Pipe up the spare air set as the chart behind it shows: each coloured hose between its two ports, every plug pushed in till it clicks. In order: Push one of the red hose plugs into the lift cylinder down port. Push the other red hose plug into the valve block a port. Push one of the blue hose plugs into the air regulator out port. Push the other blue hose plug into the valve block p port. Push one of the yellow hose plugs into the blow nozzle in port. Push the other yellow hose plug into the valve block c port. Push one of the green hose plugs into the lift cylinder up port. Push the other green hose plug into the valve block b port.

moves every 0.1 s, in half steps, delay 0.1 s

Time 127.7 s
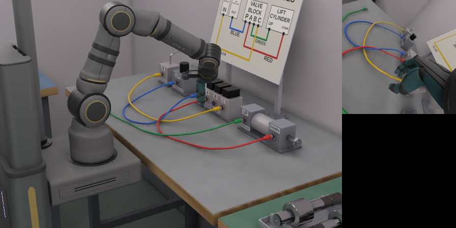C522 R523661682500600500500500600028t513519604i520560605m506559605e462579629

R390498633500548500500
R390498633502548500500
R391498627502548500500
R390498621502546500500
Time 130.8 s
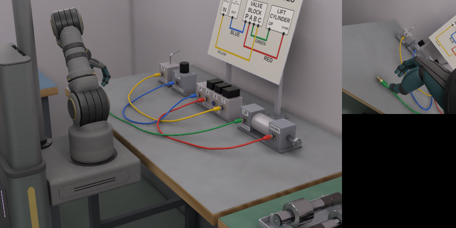C522 R432667740500600500591500542028t513519604i520560605m506559605e425589655

R510552497
R509558495
R507556495
R504550497
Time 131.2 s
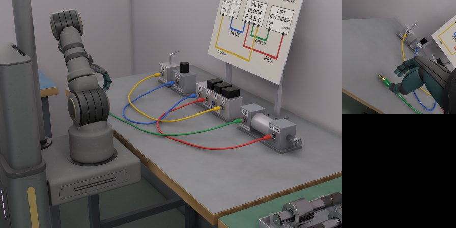C522 R433673739500600500591500542028t513519604i520560605m506559605e424591656

R504540499
R504534499
R502522498
hold
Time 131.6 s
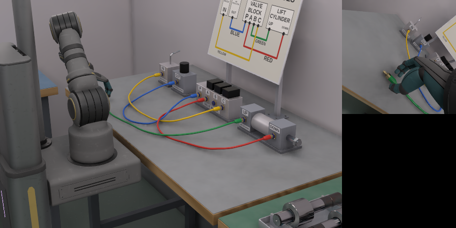C522 R433680739500600500591500542028t513519604i520560605m506559605e423593659

hold
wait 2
Rt500502500i500498500m500498500
Rt500504500i500496500m500496500
Rm500496500
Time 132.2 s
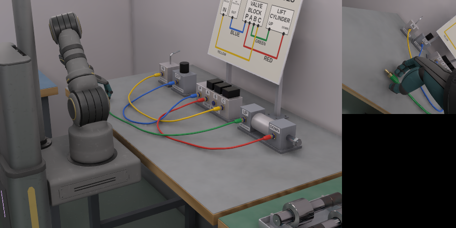C522 R433682739500600500591500542026t513520604i520559605m506558605e422594659

Rt500504500i500496500m500496500
Ri500496500m500496500
Rt500503500i500496500m500496500
Rt500503500i500496500m500496500
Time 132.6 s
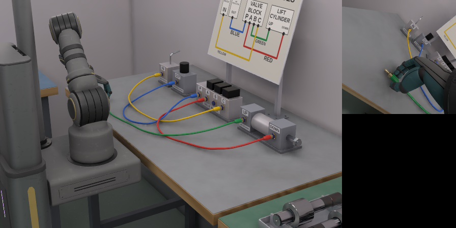C522 R433682739500600500591500542017t513524604i520554605m506553605e422594659

Rt500503500i500496500m500496500
Rt500503500i500496500m500496500
Rt500503500i500496500m500495500
Rt500499500i499500500m500499500
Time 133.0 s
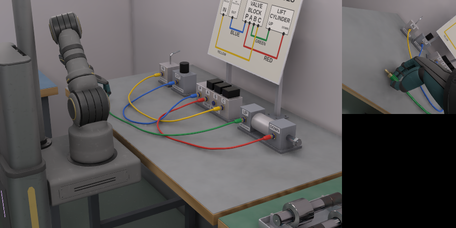C522 R433682739500600500591500542012t513526604i520550605m506550605e422594659

Rt501508497i499497498m499497498
Rt502518494i499493497m499493496
Rt502524491i498489496m499490495
R502496500t502522491
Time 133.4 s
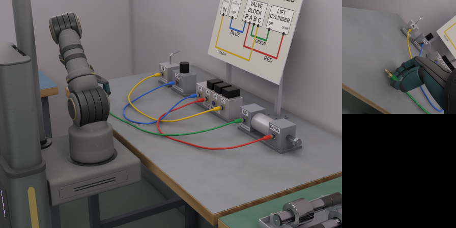C522 R433682739500600500591500542009t513527604i520549605m505548605e422594659

R502480500i498488496m499489495
R506462499500504500500
R515444494500514500500t502521491
R530436488500526500500t502522491m500489494
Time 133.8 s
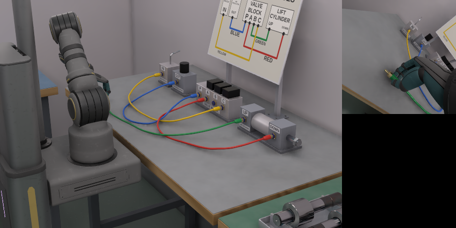C522 R433680739500600500591500542007t513529604i520549605m505548605e423593658

R545436479500542500500
R558440475500554500500
R568446470500562500500t503523490i497487495m499488494
R579452466500566500500
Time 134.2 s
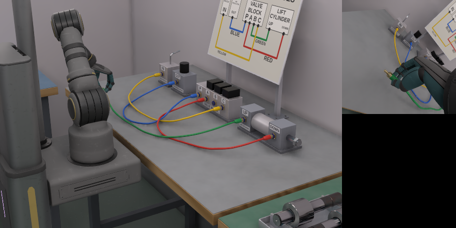C522 R440669736500600501598500521007t513529604i520548605m506548605e426590657

R594460457500566500500
R609468451500568500500
R628480442498566500500
R643492435498564500500
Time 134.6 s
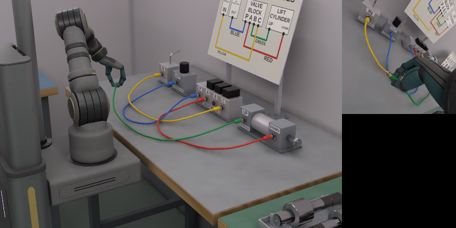C522 R454663730500600501599500485007t513528604i519548605m507547605e430589657

R654500431498562500500
R658502427500562500500e539502511
R658502427500562500500
R658502427500560500500
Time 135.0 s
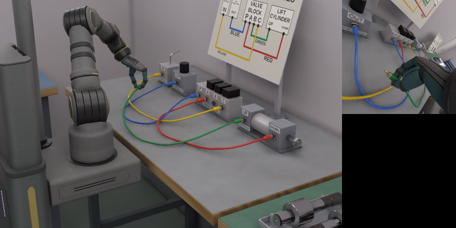C522 R478663720500600500588500452007t513528604i519548605m507547605e436589658

R658502427500560500500
R658502427500560500500
R656504427500560500500
R652510431500556500500
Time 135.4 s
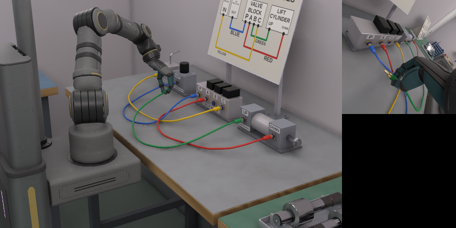C522 R499663710500600500571500429007t513528604i519548605m507547605e443591661

R635522440500546500500
R613534454500536500500
R587540467500524498500
R563540478500514498500
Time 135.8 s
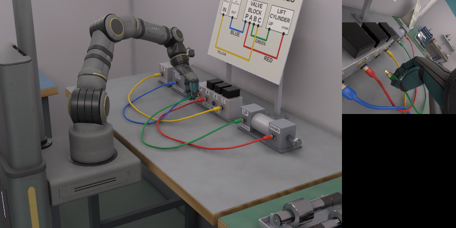C522 R523667700500600500548500412007t513528604i519548605m507547605e457600668

R538528487
hold
hold
hold
